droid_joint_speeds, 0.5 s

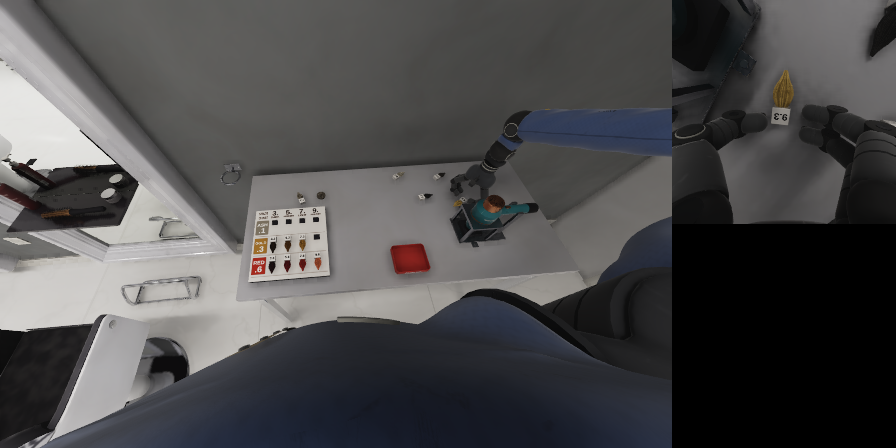R joints 86 69 -118 85 -58 5 79, 657 -674 844, -2 6 -100, 88 47 1, 39, tips 0 -31 158, 15 30 160, -15 30 160. Torso joints 862. Base. Head -9 59. Camera 123 -20 1662, 51 -7 -86, -15 -99 -1

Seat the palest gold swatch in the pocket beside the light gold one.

[-0.04, -0.03, 0.00, -0.06, 0.01, 0.05, -0.03, 0.85, 0.000, 0.003, 0.000, 0.000, -0.011, 0.000, 0.000, -0.011, 0.000, 0.000, 0.000, 0.000, 0.000, 0.00, 0.00]
